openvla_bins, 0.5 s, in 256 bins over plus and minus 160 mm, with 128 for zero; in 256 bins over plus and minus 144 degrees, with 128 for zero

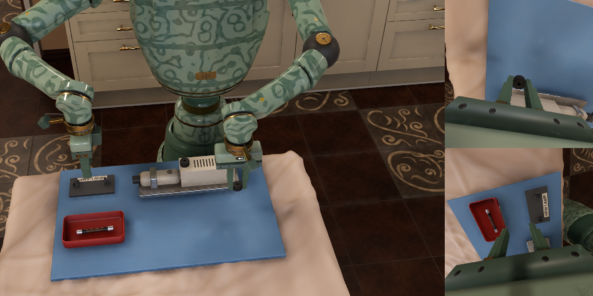R -335 46 1537, -1 76 64, -14 -64 76, 42. L 38 90 1567, -1 76 65, -99 7 -9, 24. Base. Camera 1949, 0 -76 -65

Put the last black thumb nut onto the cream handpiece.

128 128 128 128 128 128 100 120 71 162 128 109 111 45 128 128 128
